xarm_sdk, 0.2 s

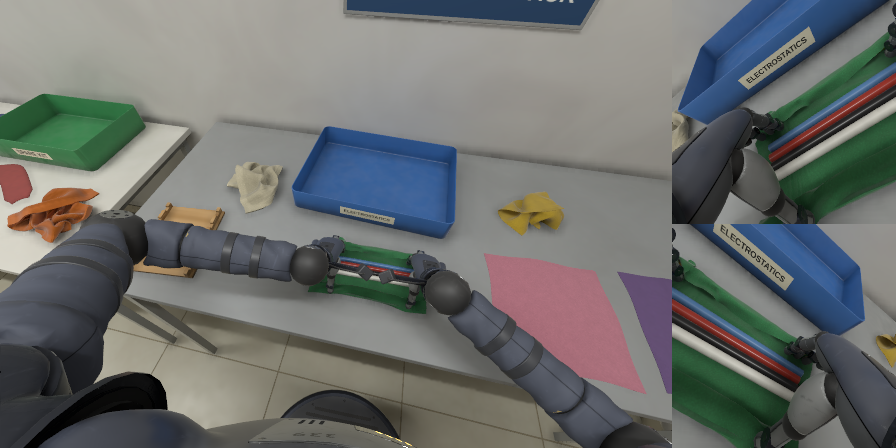R 455 -119 13, 2 6 -100, 100 -4 2, 96, tips 15 -12 122, 21 105 124, 4 110 125, -13 107 122, -27 101 104. L 463 74 13, 2 -6 -100, -100 4 -2, 96, tips 15 14 122, 22 -105 124, 4 -110 124, -13 -107 122, -28 -101 104. Base. Head 10 52. Camera 123 13 642, 61 11 -79, 17 -98 0
right.set_servo_cartesian([454.9, -118.6, 12.9, 178.8, -3.3, 87.7])
right.set_gripper_position(850)
right.move_thumb(15.3, -11.9, 122.2)
right.move_index(21.4, 105.1, 124.1)
right.move_middle(3.8, 109.7, 124.5)
right.move_ring(-12.6, 107.0, 121.9)
right.move_little(-27.3, 101.4, 103.8)
left.set_servo_cartesian([462.9, 74.1, 12.8, -178.9, -3.2, -92.4])
left.set_gripper_position(850)
left.move_thumb(15.2, 14.2, 121.5)
left.move_index(21.5, -105.5, 124.2)
left.move_middle(3.7, -110.0, 124.5)
left.move_ring(-12.9, -106.7, 121.8)
left.move_little(-27.6, -101.0, 104.1)
base.move(0.0, 0.0, 0.0)
head.move(10.0, 52.1)

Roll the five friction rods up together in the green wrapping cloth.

right.set_servo_cartesian([453.9, -118.8, 9.8, 179.1, -3.3, 87.7])
right.set_gripper_position(845)
right.move_thumb(16.3, -8.9, 123.1)
right.move_index(21.4, 105.3, 124.0)
right.move_middle(3.8, 109.7, 125.5)
right.move_ring(-12.5, 106.3, 122.0)
right.move_little(-27.6, 104.1, 102.1)
left.set_servo_cartesian([461.8, 74.9, 9.7, -179.1, -3.2, -92.4])
left.move_thumb(15.2, 11.2, 122.5)
left.move_index(21.4, -105.5, 124.8)
left.move_middle(3.2, -112.1, 124.2)
left.move_ring(-12.8, -106.7, 121.8)
left.move_little(-28.4, -104.2, 102.0)
base.move(0.1, 0.0, 0.0)
head.move(10.1, 52.1)
